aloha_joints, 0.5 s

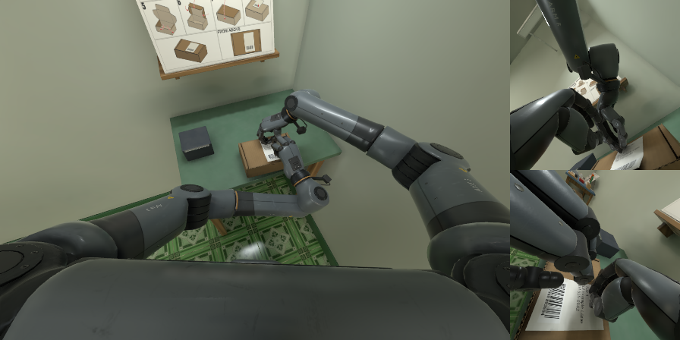R joints 55 38 -59 80 91 -56 -43, 606 -39 882, 0 1 -100, 13 99 1, 0, tips 19 47 116, 25 58 121, 6 58 120, -13 40 63. L joints 43 -1 -87 64 -44 -113 110, 531 -70 945, 76 42 -50, -43 -25 -87, 15, tips 16 -34 122, 25 -65 125, 6 -65 125, -13 -40 66. Torso joints 705. Base. Head 2 58. Camera 117 3 1446, 53 2 -85, 3 -100 0
[0.756, -0.025, -1.523, 1.112, -0.771, -1.972, 1.925, 0.15, 0.016, -0.034, 0.122, 0.025, -0.065, 0.125, 0.006, -0.065, 0.125, -0.013, -0.040, 0.066, 0.952, 0.665, -1.027, 1.400, 1.586, -0.983, -0.754, 0.00, 0.019, 0.047, 0.116, 0.025, 0.058, 0.121, 0.006, 0.058, 0.120, -0.013, 0.040, 0.063, 0.705, 0.000, 0.000, 0.000, 0.032, 1.016]

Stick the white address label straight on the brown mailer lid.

[0.571, 0.177, -1.382, 1.479, -0.969, -1.911, 1.734, 0.20, 0.016, -0.030, 0.123, 0.025, -0.064, 0.124, 0.006, -0.065, 0.125, -0.013, -0.041, 0.066, 0.945, 0.644, -1.037, 1.358, 1.584, -0.978, -0.783, 0.44, 0.016, 0.017, 0.124, 0.026, 0.080, 0.126, 0.006, 0.074, 0.126, -0.013, 0.040, 0.067, 0.705, 0.000, 0.000, -0.002, 0.030, 1.015]
